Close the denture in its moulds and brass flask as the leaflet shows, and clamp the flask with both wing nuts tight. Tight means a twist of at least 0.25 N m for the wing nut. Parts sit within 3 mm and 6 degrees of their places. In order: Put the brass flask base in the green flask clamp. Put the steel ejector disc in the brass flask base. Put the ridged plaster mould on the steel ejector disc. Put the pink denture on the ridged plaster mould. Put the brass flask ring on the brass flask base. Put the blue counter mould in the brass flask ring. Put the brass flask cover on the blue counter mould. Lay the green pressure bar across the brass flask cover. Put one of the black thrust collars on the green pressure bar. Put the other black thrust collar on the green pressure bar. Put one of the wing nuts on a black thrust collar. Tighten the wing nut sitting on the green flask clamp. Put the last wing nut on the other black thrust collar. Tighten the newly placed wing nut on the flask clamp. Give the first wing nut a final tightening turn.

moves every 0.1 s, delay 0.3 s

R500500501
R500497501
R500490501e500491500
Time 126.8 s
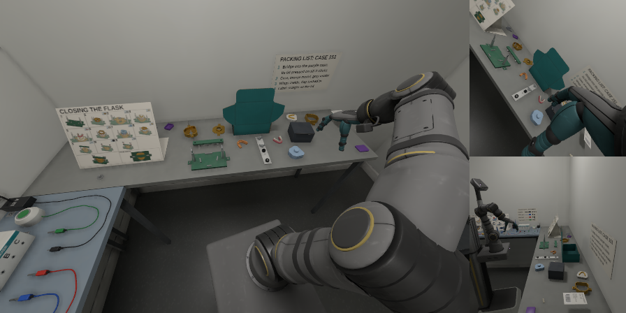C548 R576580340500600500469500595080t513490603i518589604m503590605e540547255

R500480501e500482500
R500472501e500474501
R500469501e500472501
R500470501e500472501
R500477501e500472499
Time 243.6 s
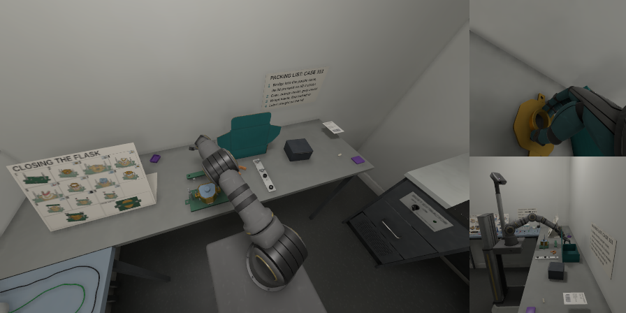C548 R467670406500600500523500597034t513513605i518560605m503559606e490586316

Rt502523494i500483496
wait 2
R500497500
R500485500
R500469500
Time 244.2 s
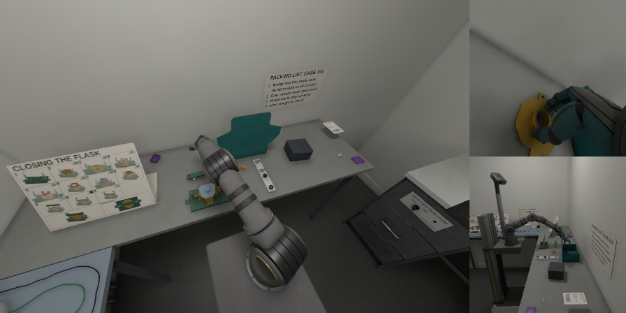C548 R467670406500600500523500597032t513516604i518561605m503560605e490586316

R499448499500498500500
R498431498500496500500
R493421496500491500500
R488421493500485500500
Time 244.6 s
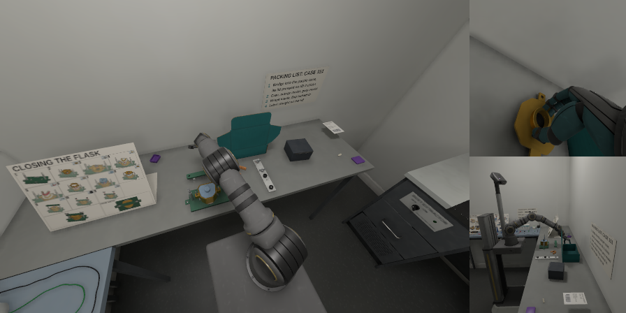C548 R466663406500600500522500597032t513516604i519561605m503560605e491582314

R479438486499476500500
R474460479499467500500
R475480471500461500500
R480491465500458500500
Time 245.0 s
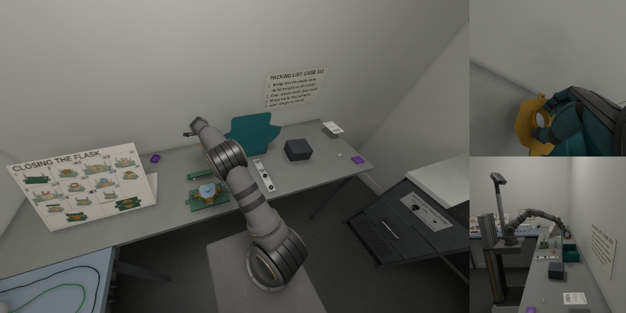C548 R463639404500600500509500600032t513516604i519561605m503560605e497571310

R486496460500457500500
R490498457500456500500
R492499454500456501500
R494499453499456501500
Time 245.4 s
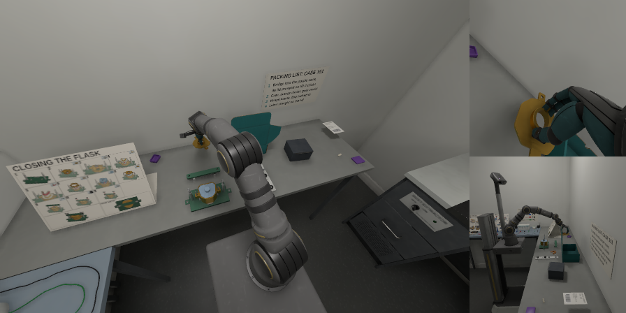C548 R455634394501600500465500594032t513516604i519561605m503560605e506562307

R495499451499457501500
R496499451499457501500
R497498452500458501500
R498498454499460501500e532504508
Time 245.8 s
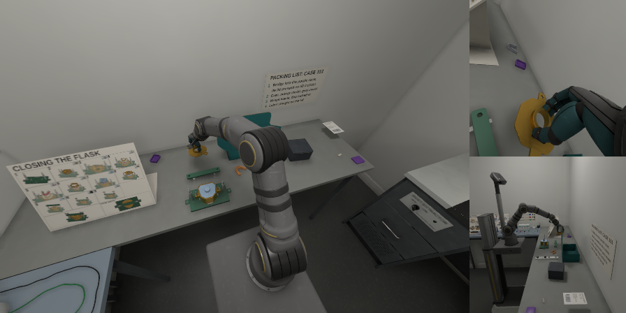C548 R453635379501600500426501567032t513516604i519561605m503560605e518558307

R499498462499467501500e525506508
R499499470499474501500
R500499482499484500500
hold
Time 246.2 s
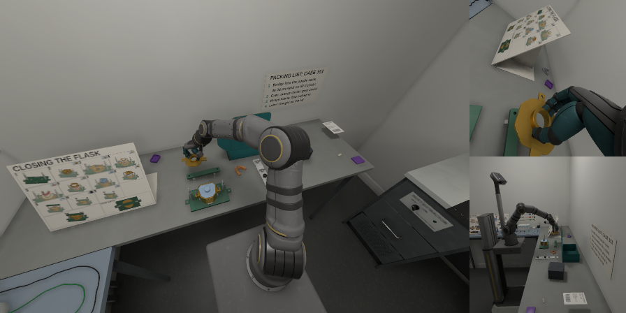C548 R452634365501600501404500529032t513516604i519561605m503560605e529558308

hold
hold
hold
hold
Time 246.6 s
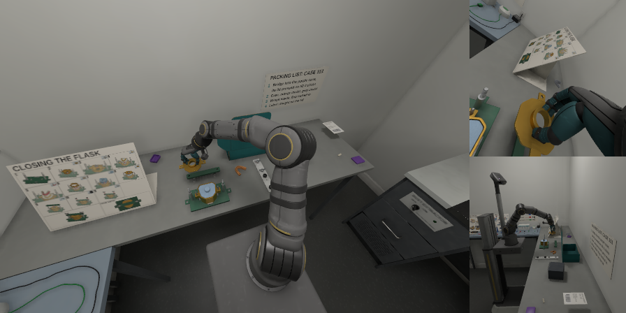C548 R452634360501600500401501515032t513516604i519561605m503560605e531559309

hold
R500500499
hold
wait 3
B496498500
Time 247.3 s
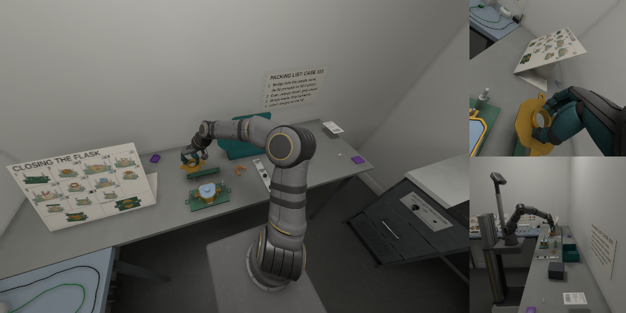C548 R451635360501600500401501515032t513516604i519561605m503560605e531559309

B485494501
B470487501
B458482502
B452479502
R501498500 B455481502
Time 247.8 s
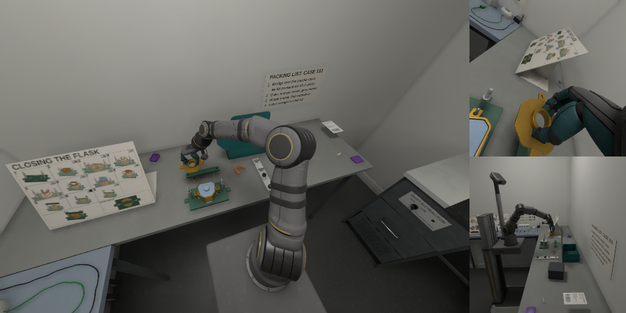C548 R452635359501600500401501515032t513516604i519561605m503560605e532559308

B464485501
B480491501
hold
hold
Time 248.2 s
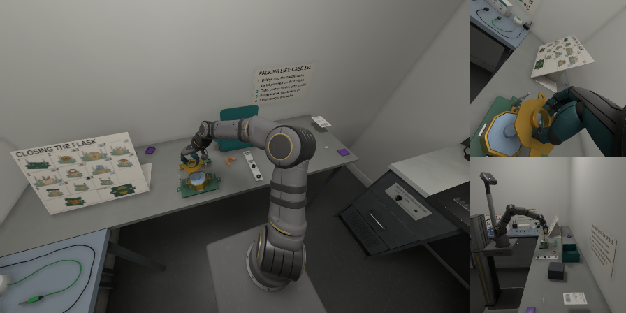C548 R451634360500600500401500515032t513516604i519561605m503560605e530559310

hold
hold
hold
hold
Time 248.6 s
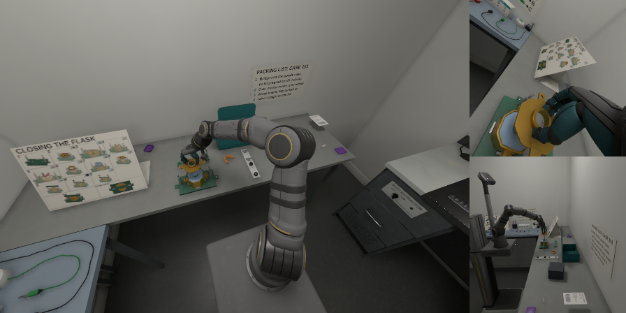C548 R451635360501600500401501515032t513516604i519561605m503560605e531559309

R500500500
R501507499
R501517498
R501528498500500501500
R500534499t503523493i498483495m501492497
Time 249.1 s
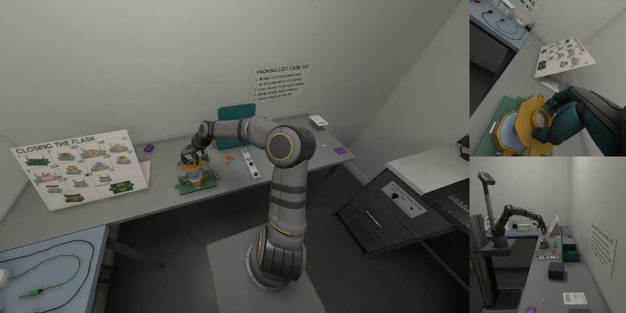C548 R451635360501600500401501515032t513516604i519561605m503560605e531559309

R501532500
R500527500
R501517499
hold
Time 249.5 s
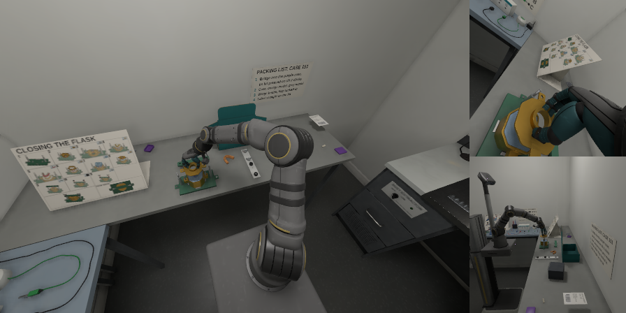C548 R451643360500600500401500515032t513516604i518561605m503560605e531563313

hold
hold
hold
hold
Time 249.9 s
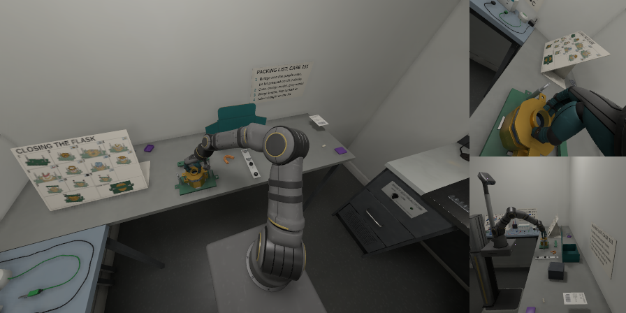C548 R451649359500600500401500515032t514516604i517561605m503559605e531564315

Rt501523494m501493498
R500498501
hold
hold
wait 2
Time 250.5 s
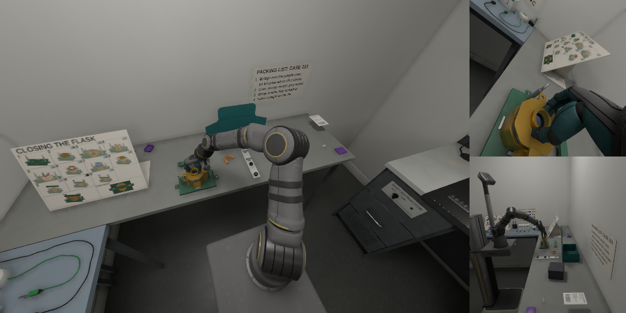C548 R451649359500600500401500515032t514516604i517561605m504559605e531564315

R501500500500499500500
R500501500499497500500
R500502501499496500500t500523494
R499503501498496500500
R500504501499497500500
R500504500499498500500
